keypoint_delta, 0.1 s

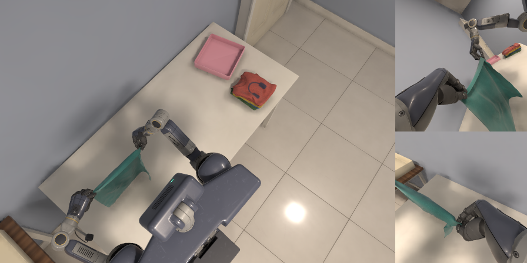R -241 1408 543, -2 88 -48, -82 26 50, 0, tips 15 42 122, 21 56 125, 4 53 125, -12 50 121, -28 53 109. L -440 1408 312, 17 78 60, -22 63 -75, 0, tips 16 -42 126, 22 -51 126, 4 -51 127, -12 -47 121, -28 -49 109. Base. Camera 1747, 2 91 41, 100 -2 0

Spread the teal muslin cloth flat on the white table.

R500500500500500500500500500t501506498i500495498m500499500r500500500l500500500 L500500500500500500500500500t500483494i499509497m500507497r500500500l500499500 B500500500
